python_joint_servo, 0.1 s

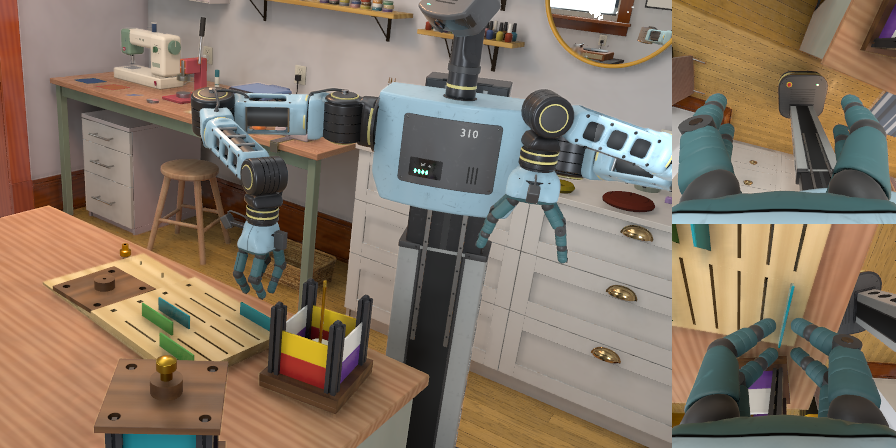R joints 86 78 -95 125 -97 82 62, 381 -291 102, 0 0 -100, -97 24 0, 14, tips 19 -15 131, 19 15 131, -19 15 131, -19 -15 131. L joints 100 53 -77 122 -73 105 -18, 370 169 277, 0 0 -100, 0 -100 0, 112, tips 19 66 131, 19 -66 131, -19 -66 131, -19 66 131. Torso joints 726. Base. Camera 1513 147 712, -90 -24 -36, -28 96 8
right.servo_j([1.495, 1.353, -1.667, 2.190, -1.687, 1.438, 1.088])
right.gripper.move(0.014)
right.move_thumb(0.019, -0.015, 0.131)
right.move_index(0.019, 0.015, 0.131)
right.move_middle(-0.019, 0.015, 0.131)
right.move_ring(-0.019, -0.015, 0.131)
left.servo_j([1.752, 0.929, -1.340, 2.137, -1.271, 1.824, -0.312])
left.gripper.move(0.112)
left.move_thumb(0.019, 0.066, 0.131)
left.move_index(0.019, -0.066, 0.131)
left.move_middle(-0.019, -0.066, 0.131)
left.move_ring(-0.019, 0.066, 0.131)
torso.move(0.726)
base.move(0.000, 0.000, 0.000)

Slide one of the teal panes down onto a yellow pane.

right.servo_j([1.447, 1.349, -1.689, 2.178, -1.735, 1.389, 1.261])
right.move_thumb(0.019, -0.016, 0.131)
